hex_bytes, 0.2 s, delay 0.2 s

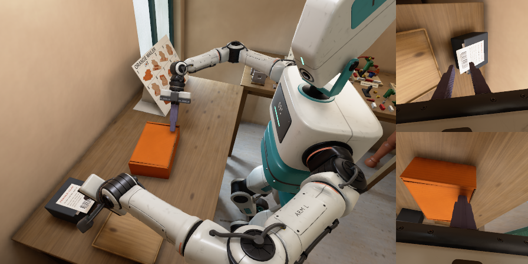R -76 656 672, -7 82 -57, 99 0 -12, 0. L -288 629 312, -55 78 30, -76 -61 22, 36. Base. Camera 1547, 4 71 71, 100 -6 0

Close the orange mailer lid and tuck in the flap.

800800800800800800FFF8077FC8C5800800800B72800800800
